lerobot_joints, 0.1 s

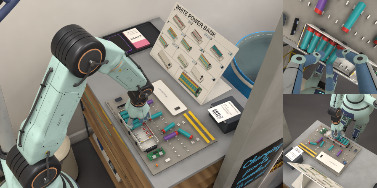R joints -14 20 122 16 29 89, 377 142 59, 0 17 -99, 3 -99 -17, 32, tips 0 -22 147, 21 11 147, -22 12 148. Torso joints 275. Base. Camera 40 -531 1062, 32 59 -74, 88 -48 0
{"j1.pos": -14.1, "j2.pos": 19.8, "j3.pos": 121.8, "j4.pos": 15.7, "j5.pos": 29.5, "j6.pos": 88.7, "grip.pos": 22, "thumb_x.pos": 0.0, "thumb_y.pos": -22.1, "thumb_z.pos": 146.9, "index_x.pos": 21.5, "index_y.pos": 11.4, "index_z.pos": 147.4, "middle_x.pos": -22.2, "middle_y.pos": 11.5, "middle_z.pos": 147.6, "t1.pos": 274.7, "forward.pos": 0.0, "left.pos": 0.0, "turn_left.pos": 0.0}

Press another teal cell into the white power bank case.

{"j1.pos": -15.2, "j2.pos": 20.8, "j3.pos": 121.2, "j4.pos": 12.5, "j5.pos": 28.9, "j6.pos": 92.6, "grip.pos": 21, "thumb_x.pos": 0.0, "thumb_y.pos": -21.9, "thumb_z.pos": 146.9, "index_x.pos": 19.6, "index_y.pos": 11.3, "index_z.pos": 146.4, "middle_x.pos": -19.5, "middle_y.pos": 11.4, "middle_z.pos": 146.5, "t1.pos": 274.7, "forward.pos": -0.2, "left.pos": -0.1, "turn_left.pos": 0.0}
